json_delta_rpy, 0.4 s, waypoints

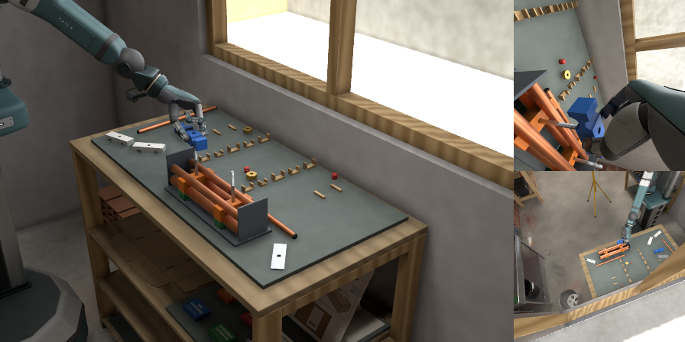R 579 476 192, 60 -8 -79, 12 99 0, 14, tips 15 26 124, 15 66 125, 6 45 63. Base. Camera 1821 -240 853, -71 52 -47, 60 80 -1

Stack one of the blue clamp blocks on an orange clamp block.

{"arm": {"position": {"x": 1.9, "y": -0.4, "z": -33.3}, "rotation": {"roll": 0.1, "pitch": 3.7, "yaw": -2.8}, "grip": 0.00, "thumb": {"thumb_x": 0.9, "thumb_y": 10.7, "thumb_z": -2.3}, "index": {"index_x": 1.9, "index_y": -9.7, "index_z": -2.8}, "middle": {"middle_x": 0.0, "middle_y": 0.0, "middle_z": -0.1}}, "base": {"forward": -0.2, "left": 0.0, "turn_left": 0.0}}
